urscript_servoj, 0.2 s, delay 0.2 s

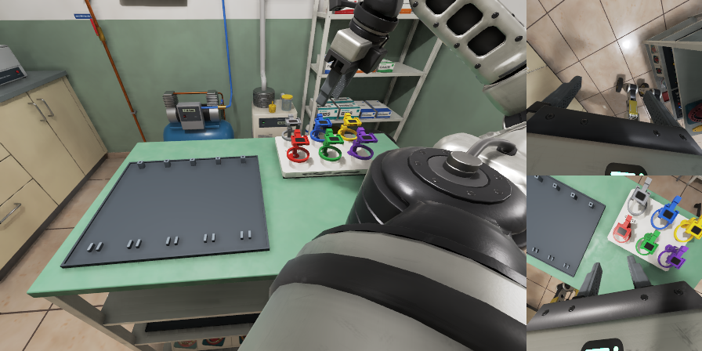R joints 91 119 -54 116 102 -102 10, 231 -519 1130, 35 -9 -93, -18 -98 2, 46. L joints -30 124 33 98 118 -84 25, 420 358 1068, 0 0 -100, 0 -100 0, 110. Torso joints 401. Base. Head -55 40. Camera 89 -70 1284, 44 -63 -64, -82 -57 0
servoj([1.5862, 2.0784, -0.9438, 2.0249, 1.7792, -1.7874, 0.1697]) # right
rq_move(149) # right
servoj([-0.5304, 2.1564, 0.5794, 1.7171, 2.0606, -1.4707, 0.4365]) # left
rq_move(0) # left
set_torso([0.401])
set_base([0.000, 0.000, 0.0000])
set_head([-0.9585, 0.6954])

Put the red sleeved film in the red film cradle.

servoj([1.4734, 2.2247, -0.7705, 2.1279, 1.8405, -1.7063, 0.4194]) # right
set_base([0.000, 0.000, -0.0001])
